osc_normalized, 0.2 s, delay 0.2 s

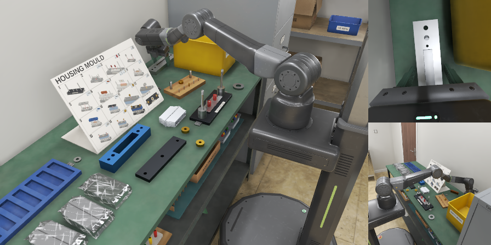R 796 -316 17, 1 -34 -94, -100 -2 0, 72. Base. Camera -60 1014 761, 39 -71 -59, -88 -47 -2

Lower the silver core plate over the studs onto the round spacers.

[0.002, 0.002, 0.003, 0.002, 0.003, 0.000, 0.42, 0.000, 0.000, 0.000]
